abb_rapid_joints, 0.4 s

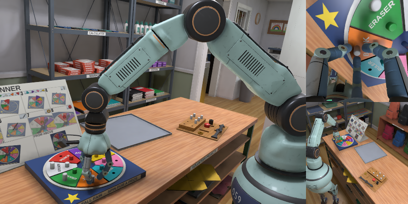R joints 12 43 89 2 42 101, 544 -113 56, 2 0 -100, -42 -91 -1, 24, tips 0 -20 147, 18 10 146, -17 10 146. Torso joints 306. Base. Camera 570 582 502, -26 -93 -27, -97 24 10
MoveAbsJ [11.7,42.7,89.2,2.4,41.9,101.2], vmax, fine, tool0;
g_MoveTo 24.4;
Set_thumb [0.0,-20.5,146.6];
Set_index [17.6,9.7,146.2];
Set_middle [-17.3,9.9,146.4];
Set_torso [305.6];
Set_base [0.0,0.0,0.0];

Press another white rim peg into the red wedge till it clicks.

MoveAbsJ [14.1,38.5,93.1,2.8,42.2,98.5], vmax, fine, tool0;
g_MoveTo 24.8;
Set_thumb [0.0,-20.6,146.6];
Set_index [18.0,9.7,146.5];
Set_middle [-17.6,10.2,146.4];
